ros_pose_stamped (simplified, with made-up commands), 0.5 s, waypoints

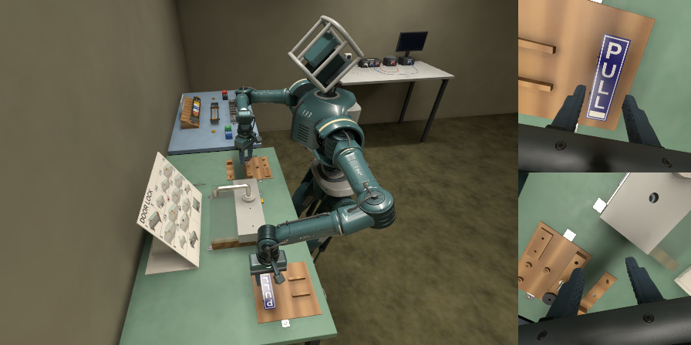R 355 -62 174, 0 1 -100, 64 77 1, 52. L 345 506 68, 0 -1 -100, 100 1 0, 47. Base. Camera 430 1019 887, -10 -80 -59, -99 13 -1
right_pose: {position: {x: 0.3553, y: -0.0618, z: 0.1741}, orientation: {x: -0.339, y: -0.941, z: -0.007, w: 0.001}}
right_gripper: {position: 0.0525}
left_pose: {position: {x: 0.3455, y: 0.5063, z: 0.0679}, orientation: {x: 0.705, y: 0.709, z: -0.001, w: 0.004}}
left_gripper: {position: 0.0473}
base: {forward: 0.0000, left: 0.0000, turn_left: 0.000}

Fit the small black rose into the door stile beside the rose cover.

right_pose: {position: {x: 0.3405, y: -0.2129, z: 0.1259}, orientation: {x: -0.598, y: -0.801, z: -0.006, w: 0.001}}
left_pose: {position: {x: 0.3454, y: 0.5063, z: 0.0680}, orientation: {x: 0.705, y: 0.709, z: -0.001, w: 0.003}}
